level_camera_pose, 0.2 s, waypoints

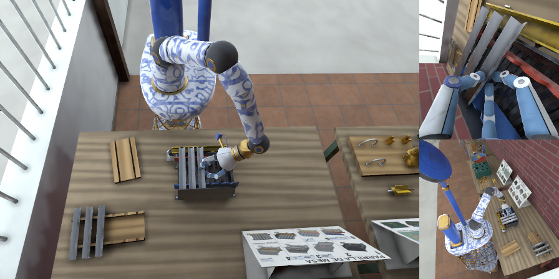R 37 985 410, -73 67 -12, 68 73 -2, 16, tips 0 -17 146, 13 7 146, -14 8 146. Base. Camera 1114, 5 87 48, 100 -6 0
R509746353427567488568573498016t500500500i500500500m500500500 B500500500

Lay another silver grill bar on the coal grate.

R512744353427568488568573498020t500497501i502501500m499501500
